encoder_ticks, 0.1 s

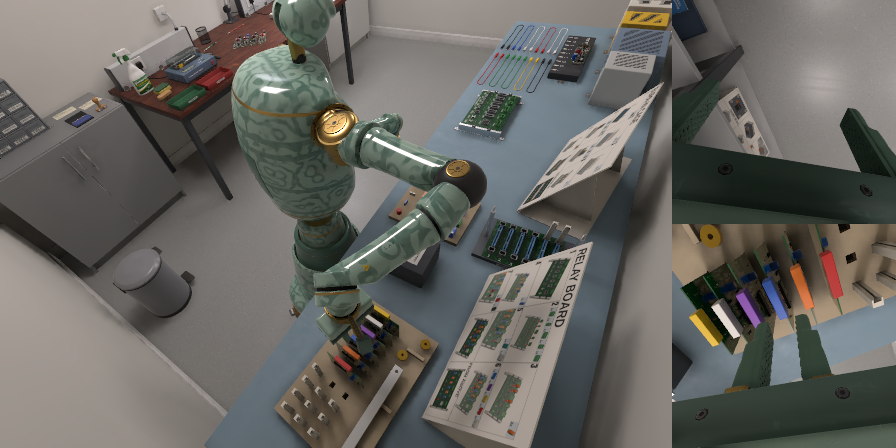R joints 114 65 84 111 57 95 -130, -114 -580 976, 1 1 -100, -97 -25 -1, 22. L joints 14 -3 -22 91 43 -122 65, 398 105 706, 0 0 -100, 0 100 0, 110. Torso joints 326. Base. Camera -166 -869 1697, 16 62 -77, 89 -42 -15
3350,2792,3001,3313,2700,3130,572,22,2212,2018,1793,3084,2532,658,2785,110,326,0,0,2048

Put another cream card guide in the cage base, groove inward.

3370,2904,2980,3228,2717,3127,482,22,2212,2018,1793,3084,2531,658,2786,110,326,0,0,2048
